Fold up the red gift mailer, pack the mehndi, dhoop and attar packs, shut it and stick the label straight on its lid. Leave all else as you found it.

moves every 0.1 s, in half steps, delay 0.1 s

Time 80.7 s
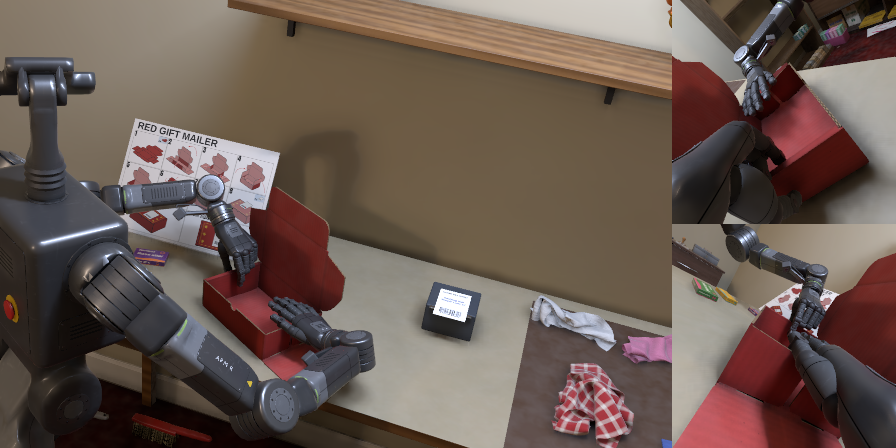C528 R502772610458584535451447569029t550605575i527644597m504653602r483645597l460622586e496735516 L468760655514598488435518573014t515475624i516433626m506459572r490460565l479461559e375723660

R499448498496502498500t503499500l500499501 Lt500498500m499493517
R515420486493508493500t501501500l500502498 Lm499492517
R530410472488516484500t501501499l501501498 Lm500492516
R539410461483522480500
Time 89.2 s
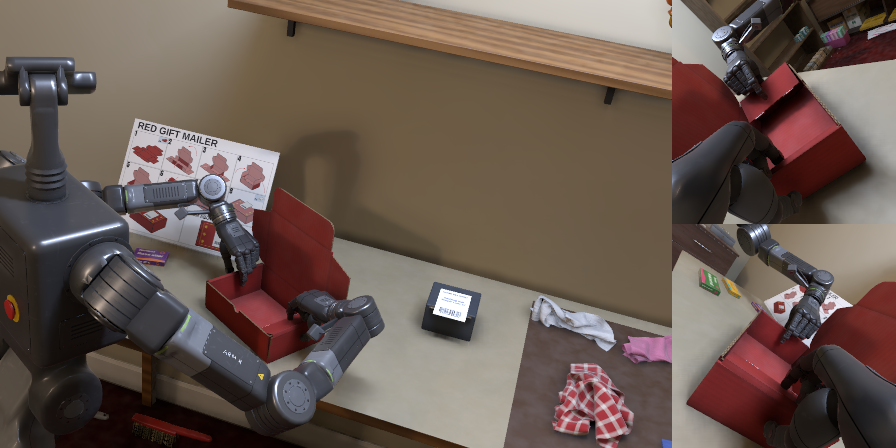C528 R508758610474592531440460569024t515521624i515575625m506544570r490541562l478540556e503727513 L469760655514598488435519573013t515473624i515433625m506457573r490460566l479461559e376723659

R503502501486500490500t500507499
R503502501486500490500t500507499
R502502499488502489500i501494499
R503504498490502492500i501493499
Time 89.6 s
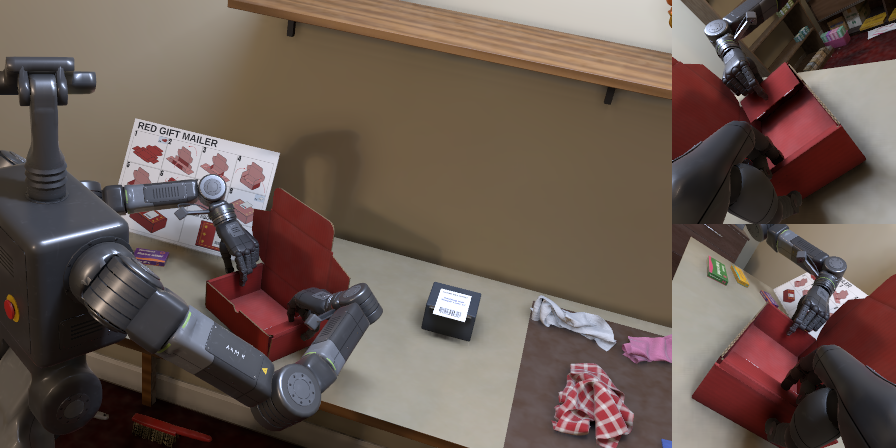C528 R508758610481596522438471573021t515524624i515575625m506544570r490541562l478540556e505725514 L469760655514598488435519573013t515473624i515433625m506457573r490460566l479461559e376723659

R504506500491500494500
R503510501494500494500
R502516499495500496500i501491499
R503518498496500498500
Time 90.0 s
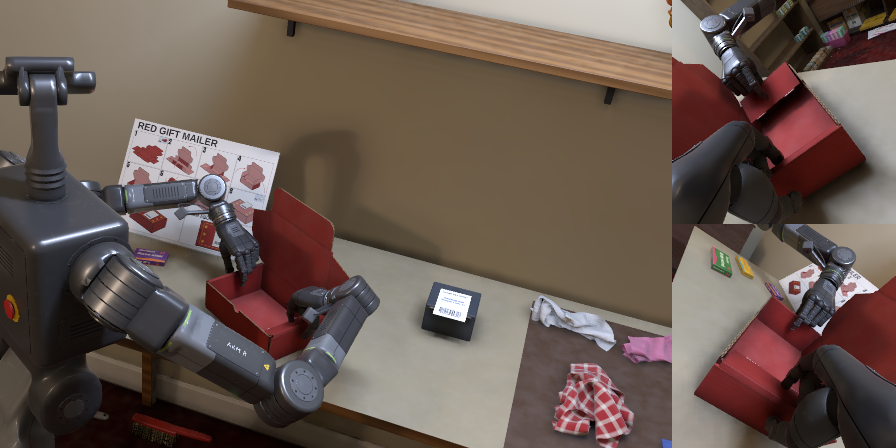C528 R508759609485597518437476574019t515526624i515576625m506544570r490541562l478540556e505724514 L469760655514598488435519573013t515473624i515433625m506457574r490460566l479461559e376723659

R503522498t500502500
R502526499496500498500
R503530501495500496500
R502534499492500495500
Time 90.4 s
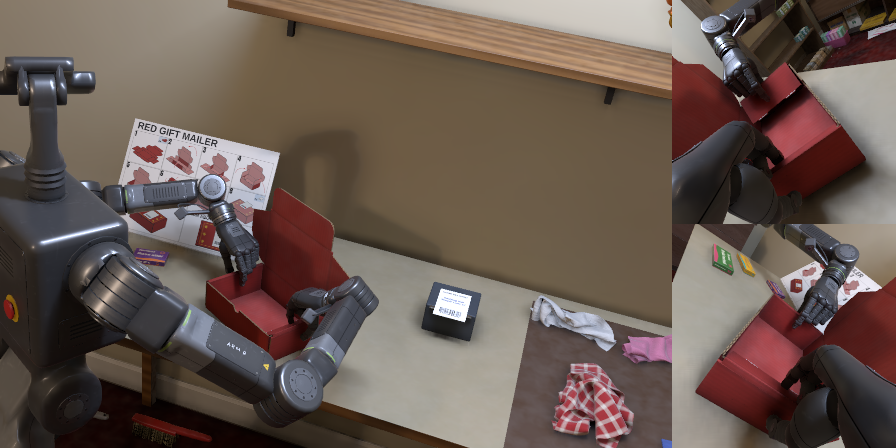C528 R508760610486597518436478574018t515527624i515574625m506545568r490541562l478540556e505724515 L469760655514598488435519573013t515473624i515433625m506457574r490460566l479461559e376723659

R502540499490500495500t500503499i501494500
R503546498490500495500
R503550498
R504550495492502498500t500504499
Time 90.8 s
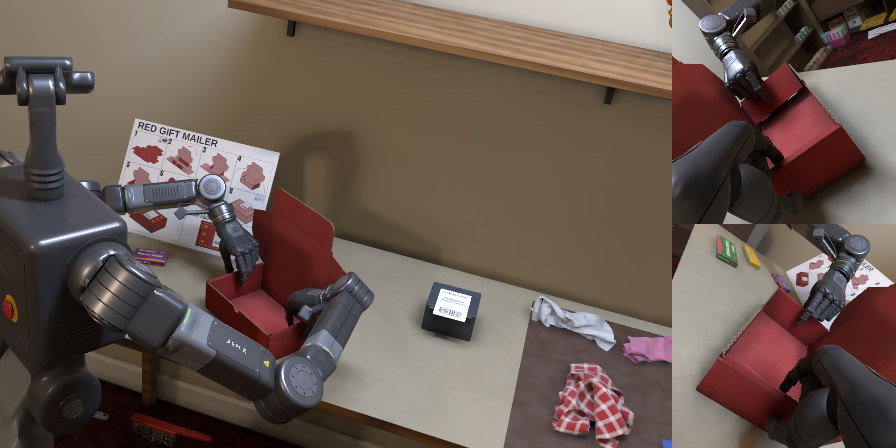C528 R508761611491599515435483574018t515526624i516570625m506546564r490541562l478540556e505723516 L469760655514598488435519573014t515473624i515433625m506457574r490460566l479461559e376723659

R506550494t500508499i500495499 Lm500500507
R507552493492500503500t500509499i500494499m500498506
Rt500510498i500493499l501500499
R506550491t501511498i501493499m500498506r500501500
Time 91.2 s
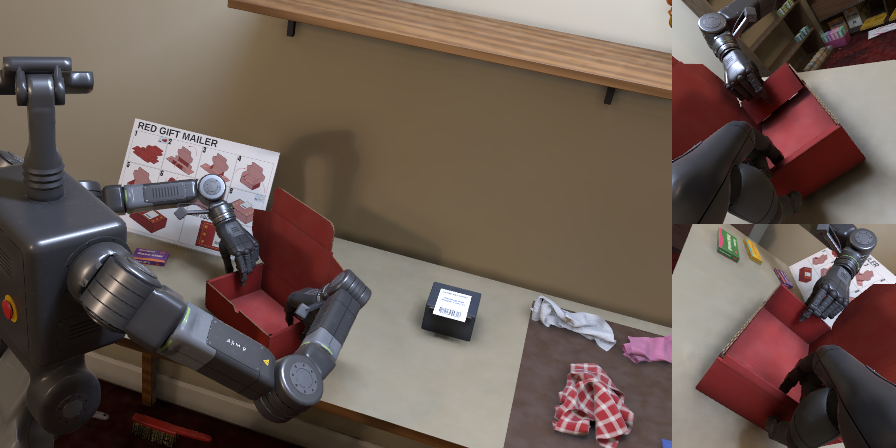C528 R508761611493599513435486575016t515526624i516568624m506546563r490541561l479540556e506723517 L469760655514598488435519573014t515473624i515433625m506457574r490460566l479461559e376723659

Rt501512497i501492498m500498505
R506548491t501514497i501491498l500500499 Lm499501507
R506546491
Rt501516496i501490498m500498505r499500499 Lm499501506
